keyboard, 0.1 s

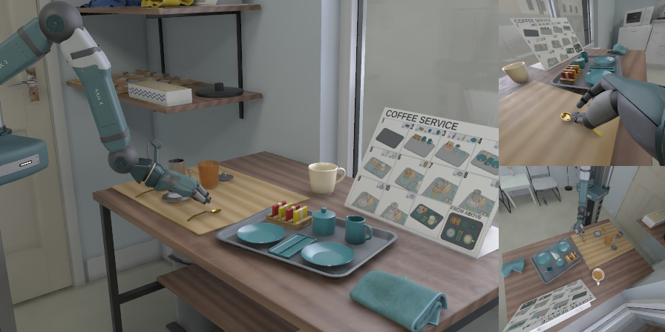R -137 527 1433, 48 68 55, 76 0 -65, 5, tips 15 33 124, 16 61 125, 6 44 74. Base. Camera 586, -1 29 96, 100 2 0

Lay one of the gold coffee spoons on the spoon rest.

> f4 w1
